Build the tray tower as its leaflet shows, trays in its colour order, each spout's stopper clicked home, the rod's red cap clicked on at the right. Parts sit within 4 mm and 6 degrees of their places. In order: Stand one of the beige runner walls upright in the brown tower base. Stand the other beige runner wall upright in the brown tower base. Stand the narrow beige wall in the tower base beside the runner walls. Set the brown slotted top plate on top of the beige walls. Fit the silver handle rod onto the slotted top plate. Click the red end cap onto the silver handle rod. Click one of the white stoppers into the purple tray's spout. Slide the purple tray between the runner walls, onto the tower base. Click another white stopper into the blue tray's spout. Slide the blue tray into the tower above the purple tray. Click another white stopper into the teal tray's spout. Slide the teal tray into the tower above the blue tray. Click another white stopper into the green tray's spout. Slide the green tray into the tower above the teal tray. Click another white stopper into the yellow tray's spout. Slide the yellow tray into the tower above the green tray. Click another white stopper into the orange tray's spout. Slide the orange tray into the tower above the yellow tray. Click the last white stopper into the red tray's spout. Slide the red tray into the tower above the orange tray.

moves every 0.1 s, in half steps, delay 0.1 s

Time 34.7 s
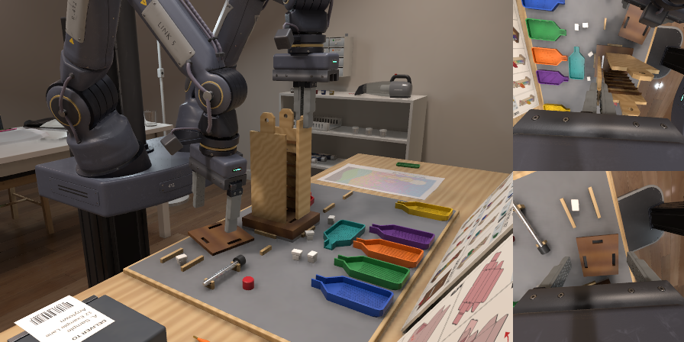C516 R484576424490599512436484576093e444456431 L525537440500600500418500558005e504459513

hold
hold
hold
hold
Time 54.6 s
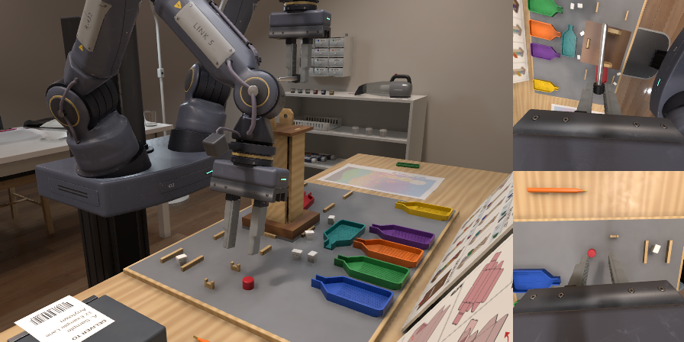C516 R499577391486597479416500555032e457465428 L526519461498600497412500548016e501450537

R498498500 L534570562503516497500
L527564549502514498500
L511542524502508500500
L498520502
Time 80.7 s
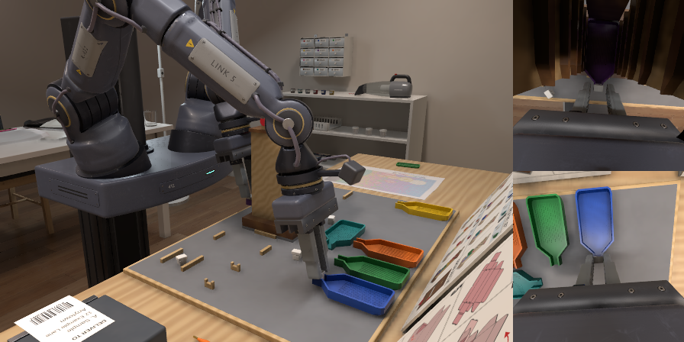C516 R527584389519597486443500418015e455480411 L500575458521597485442500418026e480454508

L534488581503500503500
R500498502 L562498589
L579498581503500503500
L587498573
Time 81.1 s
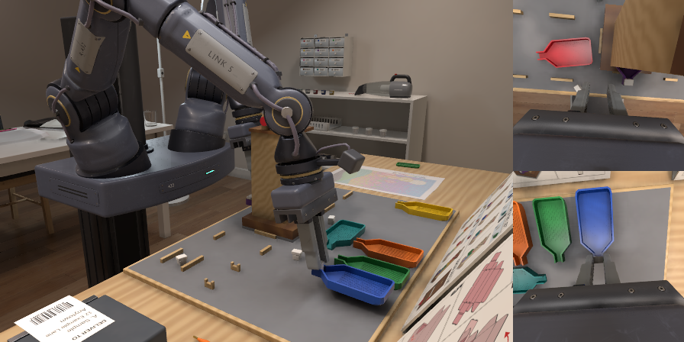C516 R527581389519597486443500418015e454478411 L508572473519597486442500419029e485449520

L591498562503500503500
L596500547
L597500532502498502500
L563498517
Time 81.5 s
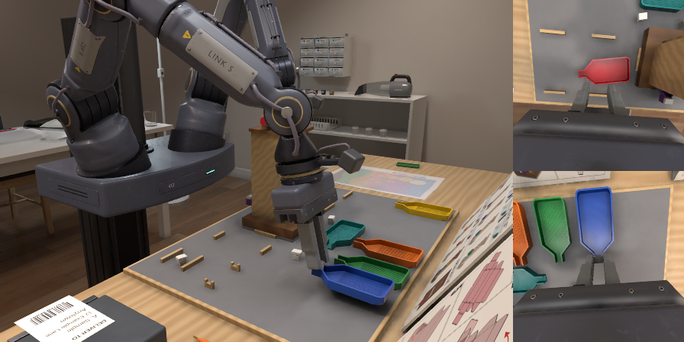C516 R527581389519597486443500418015e454478411 L528572484517598487442500419029e499450531

L522498506
hold
hold
hold
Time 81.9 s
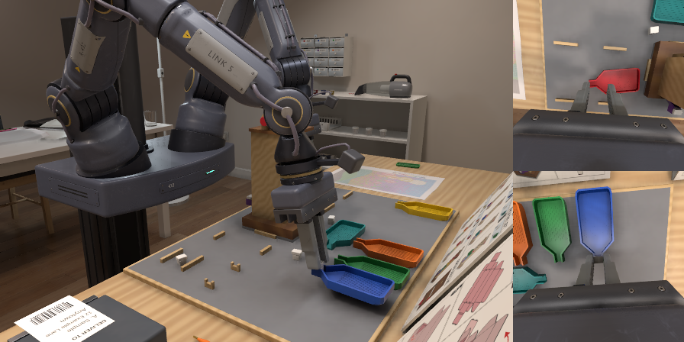C516 R527581389519597486443500418015e454478412 L534572486517598488442500418029e503451534

R468492533
R436484565502502500500
R421478580
R421482580502502500500 L498498502
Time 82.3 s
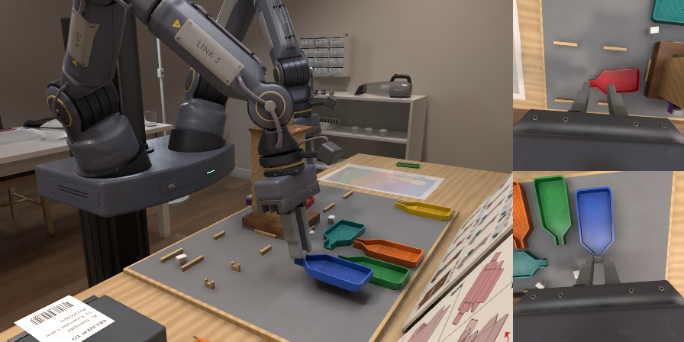C516 R519579397520597487442501419015e450472414 L534572486517598488442500418029e503451533

R423484580502502500500
R423484580
R423482578502502502500
R423482578504502501500
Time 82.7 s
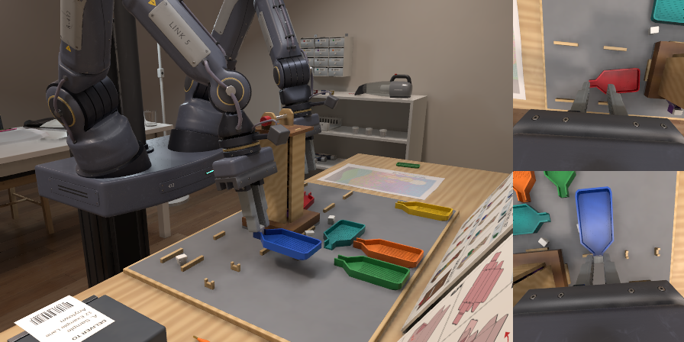C516 R503576414520597487441502419015e441460423 L534572486517598488442500418029e503451533

R423484578
R425484578502502500500e452468535
R425484578502502500500
R425484578
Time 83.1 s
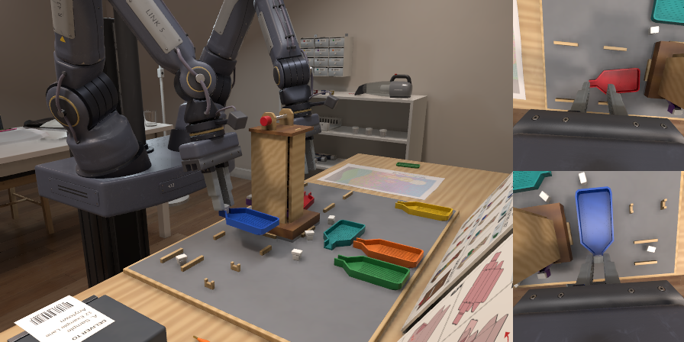C516 R486572430520597489440503420015e432451432 L534572486517598488442500418029e503451533

R425484581502502500500
R432484584
R450488592
R474494600498498502500
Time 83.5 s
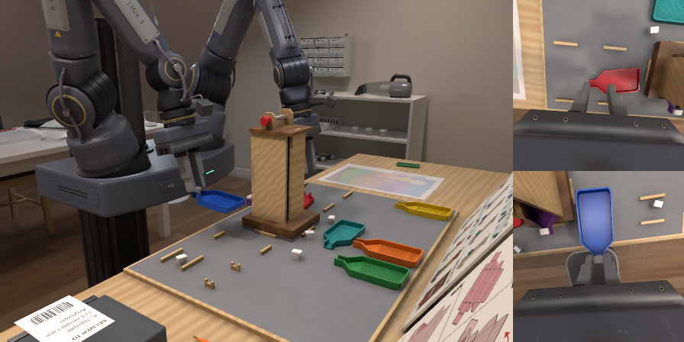C516 R472569447521597489439504421015e421446439 L534572486517598488442500418029e503451533

R513500598497496503500
R546506588497494503500
R560512569497494503500
R553514546496496501500
